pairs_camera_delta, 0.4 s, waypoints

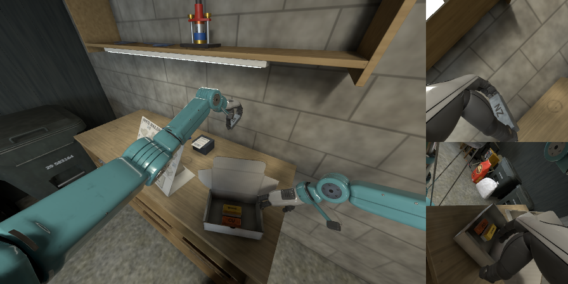R 228 248 535, 4 65 75, -98 -11 15, 67, tips 16 6 124, 21 87 125, 4 88 125. L 101 -104 669, 22 59 78, -60 71 -37, 76, tips 15 2 125, 21 -89 126, 4 -90 125. Base. Head 11 37. Camera 674, 0 -80 -61

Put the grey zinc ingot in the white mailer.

R: position x=-1 y=+0 z=+0 rotation rx=+0.1 ry=+0.0 rz=+0.0 thumb thumb_x=+0 thumb_y=+0 thumb_z=+0 index index_x=+0 index_y=+0 index_z=+0 middle middle_x=+0 middle_y=+0 middle_z=+0 | L: position x=-1 y=-1 z=-1 rotation rx=+0.1 ry=-0.1 rz=+0.1 grip=-15 thumb thumb_x=+2 thumb_y=-31 thumb_z=+0 index index_x=+0 index_y=+21 index_z=-1 middle middle_x=+0 middle_y=+9 middle_z=-1 | base forward=+8 left=-24 turn_left=+2.0 | head pan=-0.1 tilt=+0.1
